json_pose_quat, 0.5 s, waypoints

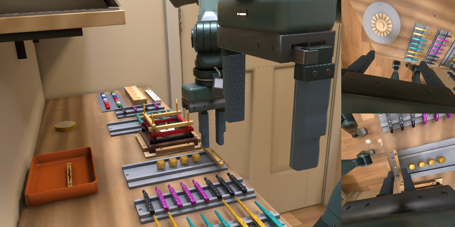R 447 -124 44, 0 0 -100, 100 1 0, 22. L 533 207 201, 0 0 -100, 0 -100 0, 110. Base. Camera 695 470 322, -25 -91 -32, -96 28 -6
{"right": {"position": [0.447, -0.124, 0.044], "rotation": [0.001, -0.703, -0.711, 0.000], "gripper": 0.022}, "left": {"position": [0.533, 0.207, 0.201], "rotation": [0.000, -1.000, -0.001, -0.001], "gripper": 0.110}, "base": [0.000, 0.000, 0.000]}

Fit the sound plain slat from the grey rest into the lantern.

{"right": {"position": [0.450, -0.125, 0.015], "rotation": [0.001, -0.703, -0.712, 0.000]}, "left": {"position": [0.532, 0.207, 0.201]}}
